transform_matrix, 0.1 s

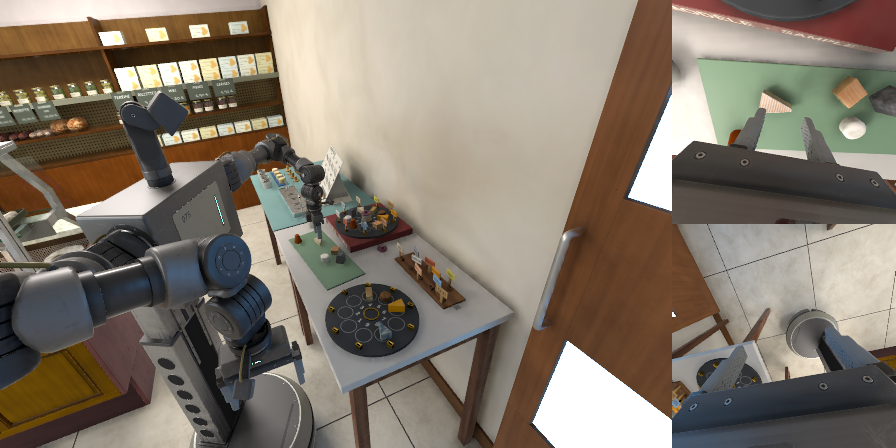R 409 -359 1142, 0 0 -100, -88 -47 0, 110. L 306 506 933, 0 -1 -100, 45 -90 1, 50. Base. Camera 628 -663 1667, -17 85 -50, 99 14 -9
right matrix: 0.473 -0.881 0.003 0.409 -0.881 -0.473 0.001 -0.359 0.001 -0.003 -1.000 1.142; gripper: 0.110
left matrix: 0.895 0.445 0.004 0.306 0.445 -0.895 -0.005 0.506 0.002 0.006 -1.000 0.933; gripper: 0.050
base: 0.000 0.000 0.000

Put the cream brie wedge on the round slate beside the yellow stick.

right matrix: 0.475 -0.880 0.002 0.410 -0.880 -0.475 0.003 -0.360 -0.002 -0.003 -1.000 1.141
left matrix: 0.905 0.426 0.002 0.298 0.426 -0.905 0.003 0.517 0.004 -0.002 -1.000 0.919
